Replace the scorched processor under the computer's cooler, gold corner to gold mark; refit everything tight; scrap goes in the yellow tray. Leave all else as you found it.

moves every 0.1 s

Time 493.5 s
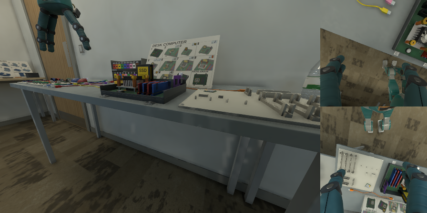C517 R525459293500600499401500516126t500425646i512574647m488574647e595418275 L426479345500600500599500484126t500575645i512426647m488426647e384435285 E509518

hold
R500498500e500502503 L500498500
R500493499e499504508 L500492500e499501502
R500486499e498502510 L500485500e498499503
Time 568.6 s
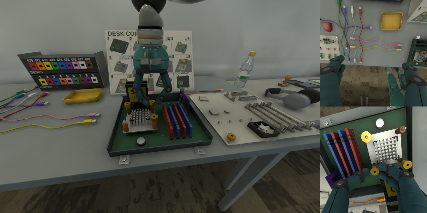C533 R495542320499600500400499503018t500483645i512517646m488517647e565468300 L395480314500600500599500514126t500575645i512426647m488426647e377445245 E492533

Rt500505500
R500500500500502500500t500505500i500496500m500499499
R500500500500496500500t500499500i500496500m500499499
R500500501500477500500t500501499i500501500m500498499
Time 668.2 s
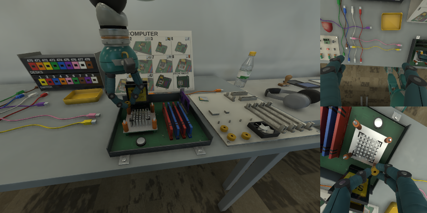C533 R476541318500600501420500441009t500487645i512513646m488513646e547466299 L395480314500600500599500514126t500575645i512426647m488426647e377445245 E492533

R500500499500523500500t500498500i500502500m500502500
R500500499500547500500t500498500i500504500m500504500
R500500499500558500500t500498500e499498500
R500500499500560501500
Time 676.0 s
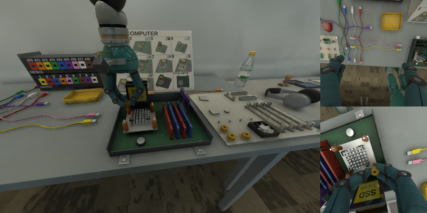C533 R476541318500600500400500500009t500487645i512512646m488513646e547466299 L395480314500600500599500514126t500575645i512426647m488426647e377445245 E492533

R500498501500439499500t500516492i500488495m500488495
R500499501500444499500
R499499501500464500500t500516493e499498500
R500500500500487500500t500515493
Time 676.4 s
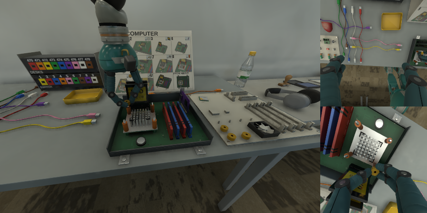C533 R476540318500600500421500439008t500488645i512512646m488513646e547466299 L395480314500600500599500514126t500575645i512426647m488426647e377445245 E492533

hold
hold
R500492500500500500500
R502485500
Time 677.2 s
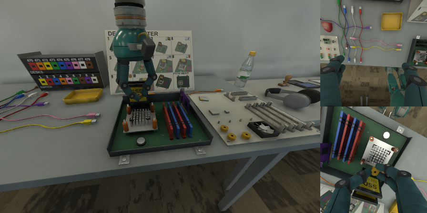C533 R488534317500600501416500445008t500488645i512512646m488513646e558461300 L395480314500600500599500514126t500575645i512426647m488426647e377445245 E492533

R551500493500510500500e550492498
R553500492499510500500e551491494
R554500492499510500500
R554500492499510500500
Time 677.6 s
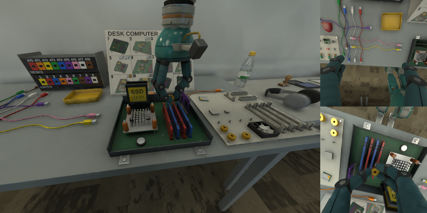C533 R511534313499600501409500458008t500488645i512512646m488513646e580458298 L395480314500600500599500514126t500575645i512426647m488426647e377445245 E492533

R553501492499510499500
R553500492500510499500
R553500492500510499500e546491477
R553500492500510500500e543490474
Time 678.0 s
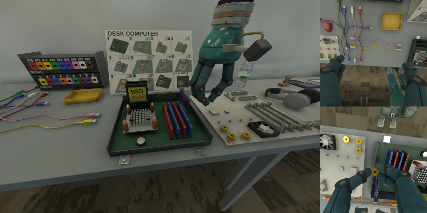C533 R531534310500600501404500470008t500488645i512512646m488513646e601456289 L395480314500600500599500514126t500575645i512426647m488426647e377445245 E492533

R552501493500511500500
R549504493499511500500
R542513494499508500500
R533524495500504499500
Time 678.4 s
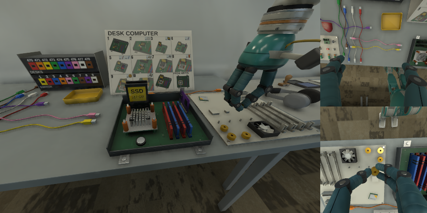C533 R554538306500600500401500486008t500488645i512512646m488513646e617454277 L395480314500600500599500514126t500575645i512426647m488426647e377445245 E492533

R518533497500502499500
R506537499
R501531501
R500520501
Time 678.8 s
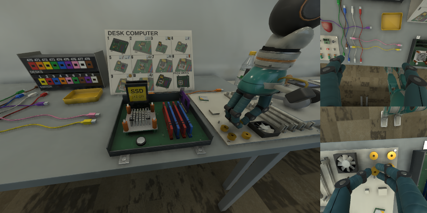C533 R557550306500600500401500487008t500488645i512512646m488513646e618460277 L395480314500600500599500514126t500575645i512426647m488426647e377445245 E492533

R500512500
R500509499e497501502
hold
R499501501
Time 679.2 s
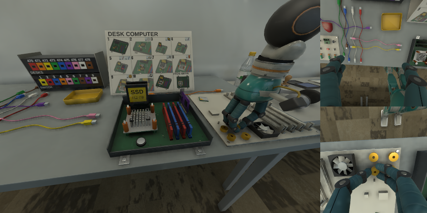C533 R557555306500600500401500487008t500488645i512512646m488513646e617462277 L395480314500600500599500514126t500575645i512426647m488426647e377445245 E492533

hold
hold
Rt500511495i500492497m500490496
Rt500504499i500497499m500497499
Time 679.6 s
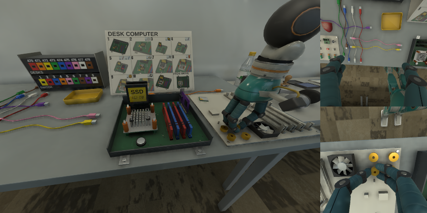C533 R557555306500600500401500487008t500488645i512512646m488513646e617462277 L395481314500600500599500514126t500575645i512426647m488426647e377445245 E492533

Rt500499500i500501500m500501500
Rt500498500i500502500m500502500
Rt500497500i500503500m500503500
Rt500496500i500504500m500504500
R500500500t500494500i500506500m500506500
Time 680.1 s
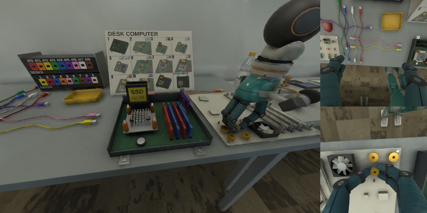C533 R557555306500600500401500487015t500484645i512515646m488516646e617462278 L395481314500600500599500514126t500575645i512426647m488426647e377445245 E492533

R500498500t500493501i500506501m500506501
R500491500t500494501m500505501
R500481500t500498500i500501500m500501500
R500470500t500501500m500499500
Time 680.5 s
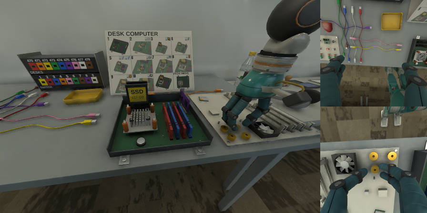C533 R557551306500600500401500487027t500477646i512520646m488522647e618460277 L395480314500600500599500514126t500575645i512426647m488426647e377445245 E492533

R498462500t500505500i500496500m500496500
R487463499500501500500m500495500
R473469497500503500500t500501500i500499500m500499500
R458482496500504500500t500507498i500495499m500495499
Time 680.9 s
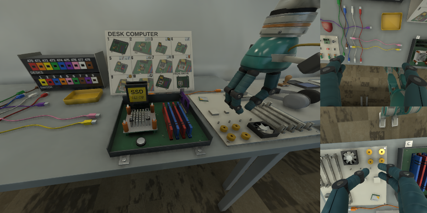C533 R551536305500600500401500489019t500482646i512517646m488518647e616454277 L395480314500600500599500514126t500575645i512426647m488426647e377445245 E492533

R448493496500505500500t500503499i500498499m500498499e464502531
R444500495500506500500t500508497i500494498m500494498e457504532
R444500495500506500500t500498501i500501501m500500501e454505529
R444499495500505501500m500501501e453505525
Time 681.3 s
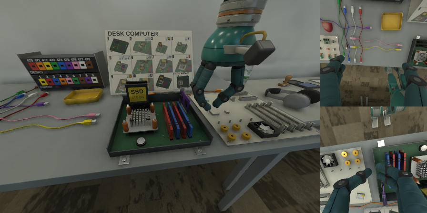C533 R528534303501600501400501497010t500487644i512513645m488514645e599455290 L395480314500600500599500514126t500575645i512426647m488426647e377445245 E492533

R444501495500505501500
R443500495500505501500
R443500495500506500500
R443500495500506500500
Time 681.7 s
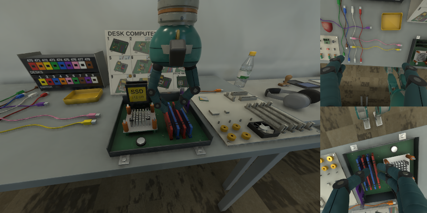C533 R504534301501600500400501505015t500483645i512516647m488516646e576459299 L395480314500600500599500514126t500575645i512426647m488426647e377445245 E492533

R445501495500505501500e447503506
R448505495500505501500
R454510496500504501500
R472517497
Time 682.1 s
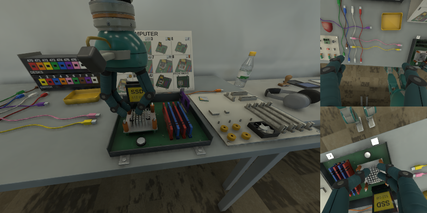C533 R482536299501600499401501512015t500483645i512516647m488516646e555461300 L395480314500600500599500514126t500575645i512426647m488426647e377445245 E492533

R490522499501501500500
R500522500
R501517501
hold
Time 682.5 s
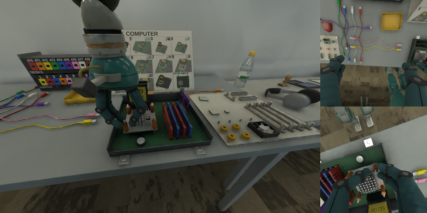C533 R479545299501600500401501513015t500483645i512516647m488516646e551467300 L395480314500600500599500514126t500575645i512426647m488426647e377445245 E492533

R500503500
hold
hold
Rt500504500i500496500m500496500
Rt500505500i500495500
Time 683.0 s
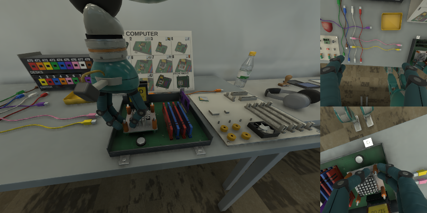C533 R479545299501600500401500513015t500483645i512516647m488516646e551467300 L395480314500600500599500514126t500575645i512426647m488426647e377445245 E492533

Ri500495500m500495500
Rt500503499i500497499m500498499
Rt500501500i500499500m500498500
R500498500t500503499i500497499m500498499
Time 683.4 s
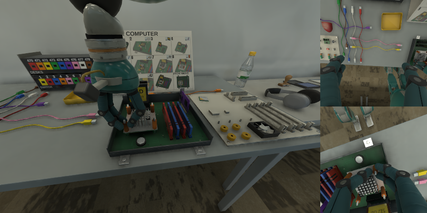C533 R479545299500600500401500513005t500489645i512511646m488511646e551467300 L395480314500600500599500514126t500575645i512426647m488426647e377445245 E492533

R500492500t500507497i500494498m500495498
R500484500t500508496i500493497m500494497
R501475500t500506497i500495498
R504471500t500505498i500497499m500494498e507480501
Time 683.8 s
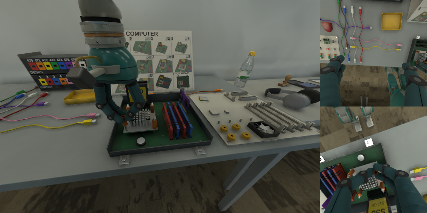C533 R479539299500600500401500513000t500492643i512507645m488510645e552464300 L395480314500600500599500514126t500575645i512426647m488426647e377445245 E492533

R519479503t500506498e521483501
R537490506i500497499m500493498e537490501
R549497509e549495499
R554500509499500500500t500504498i500498499m500495498e552496496
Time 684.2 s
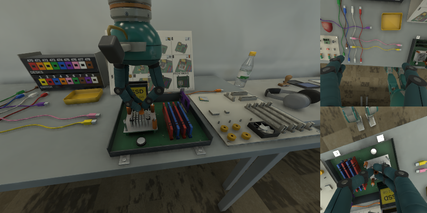C533 R490533301500600501401500513000t500492644i512507645m488510646e566459300 L395480314500600500599500514126t500575645i512426647m488426647e377445245 E492533

R554500510t500503499i500499500m500496499e553495492
R553500509t500501500i500500501m500497499e551496489
R554500510t500501500i500501500m500498499e550496485
R555501510t500501500i500501500m500498499e548495482
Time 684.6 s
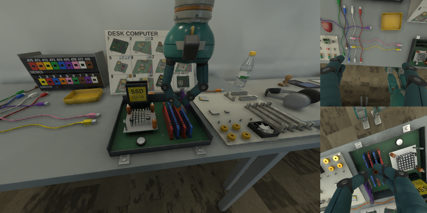C533 R516533305500600500401500513000t500491645i512508646m488510646e588457295 L395480314500600500599500514126t500575645i512426647m488426647e377445245 E492533

R555500510t500499500
R554501509i500501501m500499500
R554499509i500502501
R554500509
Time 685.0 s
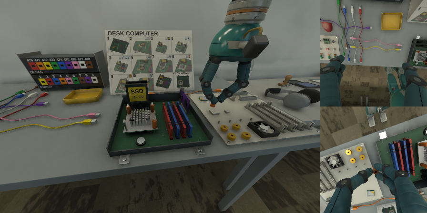C533 R540533310500600500401500513003t500490645i512509646m488510646e608455285 L395480314500600500599500514126t500575645i512426647m488426647e377445245 E492533

R553500509t500501500i500499500
R554500509i500499500e529492471
R553502509e525492472
R551507509e521496475
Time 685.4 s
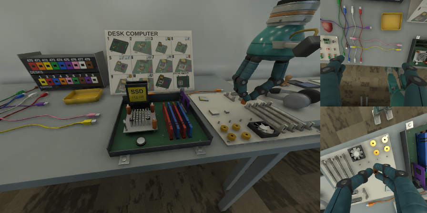C533 R563533313500600500401500513002t500490645i512509647m488510646e621452272 L395480314500600500599500514126t500575645i512426647m488426647e377445245 E492533

R541519507
R528528505500500499500
R514526503
R505519502
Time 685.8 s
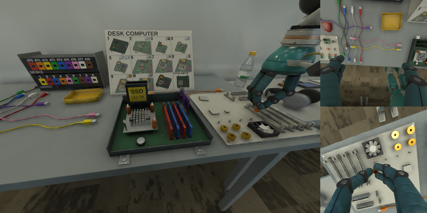C533 R576541316500600500401500513002t500490645i512509647m488510646e625455268 L395480314500600500599500514126t500575645i512426647m488426647e377445245 E492533

R500510500
hold
R500500500
Rt500500501
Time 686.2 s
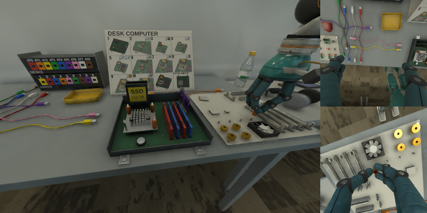C533 R576545316500600500401500513002t500490645i512509647m488510646e625456268 L395480314500600500599500514126t500575645i512426647m488426647e377445245 E492533

R500501500
R499504500
R498508500t500501499
R498510501
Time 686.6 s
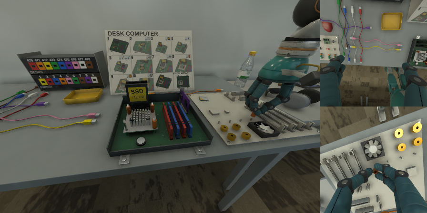C533 R576547316500600500401500513003t500490646i512509647m488510646e625457269 L395480314500600500599500514126t500575645i512426647m488426647e377445245 E492533

R499509501500499501500
R500508500t500501500
R500507499500500500500
R500504500
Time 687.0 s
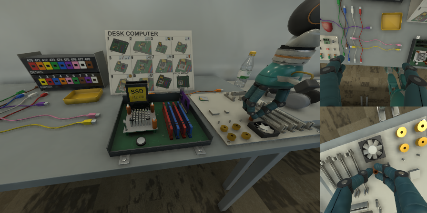C533 R576551316500600500401500512002t500490645i512509647m488510646e624458270 L395480314500600500599500514126t500575645i512426647m488426647e377445245 E492533

hold
hold
hold
Rt500499500m500500501
Rt500495500i500504500m500504500
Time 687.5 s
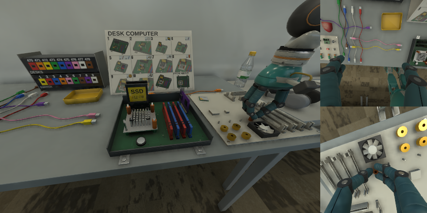C533 R576551316500600500401500513002t500490646i512509647m488510646e624459270 L395480314500600500599500514126t500575645i512426647m488426647e377445245 E492533

R499500500t500491500i500509500m500508500
Rt500491500i500510500m500509500
Ri500509500m500508500
Rt500497500i500505500m500504500
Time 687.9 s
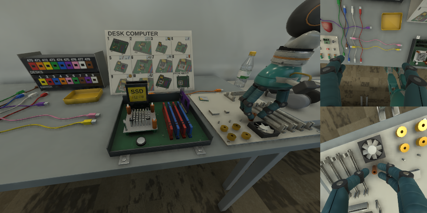C533 R575551316500600500401500513021t500481646i512518646m488518647e624459270 L395480314500600500599500514126t500575645i512426647m488426647e377445245 E492533

Ri500502500m500501500
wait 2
R499500500
hold
R498500500
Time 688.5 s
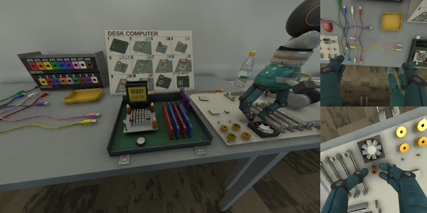C533 R575551316500600500401500513023t500480646i512520647m488520646e624459270 L395480314500600500599500514126t500575645i512426647m488426647e377445245 E492533

hold
hold
R500495500
R500487500
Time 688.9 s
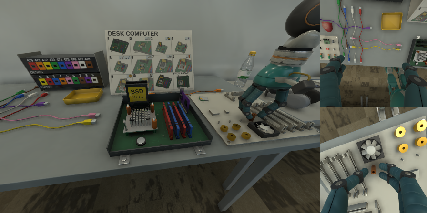C533 R575550316500600500401500512023t500480646i512520647m488520646e624458270 L395480314500600500599500514126t500575645i512426647m488426647e377445245 E492533

R499476500
R498465499
R490465498500495500500t500502500i500499500m500499500
R476475496500486500500t500505498i500496499m500497499e492488507
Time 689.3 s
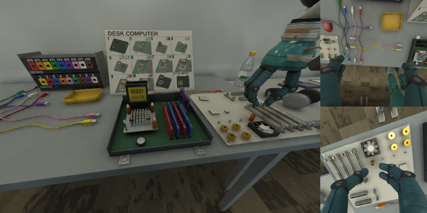C533 R573537316500600500400500510023t500480646i512520647m488519646e625453268 L395480314500600500599500514126t500575645i512426647m488426647e377445245 E492533

R461487494500477500500t500501500i500499500m500499500e484495518
R451494493500471500500t500504499i500497499m500496499
R446499491499468499500t500500501i500498501m500498501
R444500491500467499500t500502500i500498500m500499500
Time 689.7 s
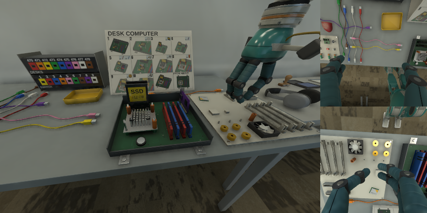C533 R553534312500600500405500470016t500484645i512517646m488516646e616453278 L395480314500600500599500514126t500575645i512426647m488426647e377445245 E492533

R443500490500467500500t500499501
R443500490500468501500
R444500491500468500500e457504527
R443500491500467500500e453503525
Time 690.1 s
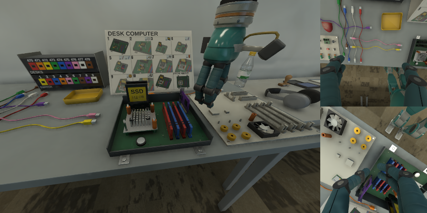C533 R529534308500600500430500429016t500483646i512516646m488516646e599457290 L395480314500600500599500514126t500575645i512426647m488426647e377445245 E492533

R443500490500467500500e451504521
R444500490500467500500e451505518
R449503491500469500500e453506514
R456507493500474500500
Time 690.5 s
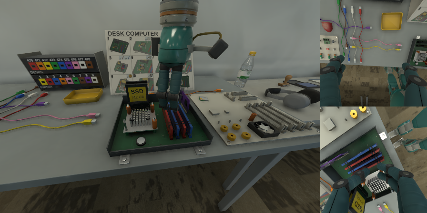C533 R505534304500600500472500404016t500483646i512516646m488516646e578459299 L395480314500600500599500514126t500575645i512426647m488426647e377445246 E492533

R468512496500483501500
R485521497500493501500
R497524499500498500500
R500519501
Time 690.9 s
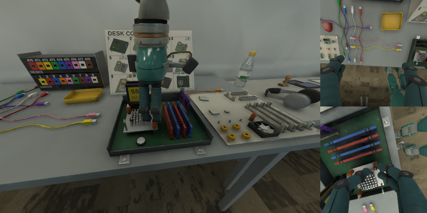C533 R497542303500600500488500401016t500483646i512516646m488516646e569464300 L395480314500600500599500514126t500575645i512426647m488426647e377445245 E492533

R500513500
hold
hold
hold
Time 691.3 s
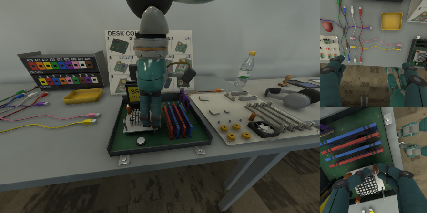C533 R497545303500600500488500401016t500483646i512516646m488516646e569466300 L395480314500600500599500514126t500575645i512426647m488426647e377445245 E492533

hold
Rt500506500i500496501m500496501
hold
Ri500495500m500495500
Rt500503499i500498499m500498499
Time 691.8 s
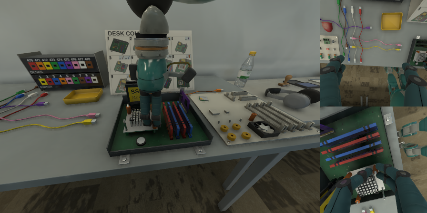C533 R497545303500600500488500401008t500488646i512512647m488513647e569466300 L395480314500600500599500514126t500575645i512426647m488426647e377445245 E492533

Rt500501500i500498500m500497500
R500499501500501500500i500499500
R500493500m500499500
R500485500
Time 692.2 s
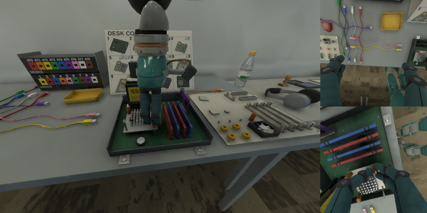C533 R497543303500600500487500401005t500489646i512511647m488511647e569466300 L395480314500600500599500514126t500575645i512426647m488426647e377445245 E492533

R500476500
R503472500
R517478503e518484497
R533488506e532488494
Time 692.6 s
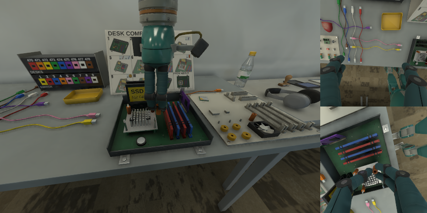C533 R502533304500600500487500401005t500489646i512511647m488511647e573459299 L395480314500600500599500514126t500575645i512426647m488426647e377445245 E492533

R544496508e542493490
R550499510e546495487
R552500510e547495483
R552501510e545496481
